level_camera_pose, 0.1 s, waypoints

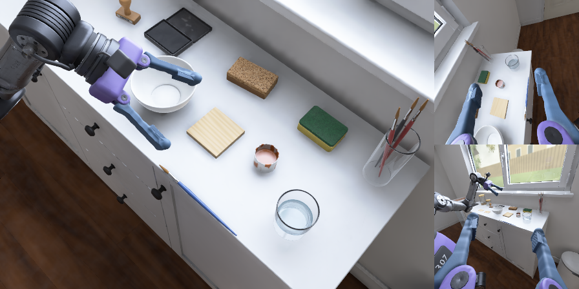R -43 521 -162, 10 7 99, 92 36 -12, 100. L -47 533 367, 79 57 -22, -37 15 -92, 100. Camera 1638, 2 87 50, 100 -2 0
R489630209510507599592536488100 L488633342579557478463515408100

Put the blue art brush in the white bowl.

L492669342554576465439507421100
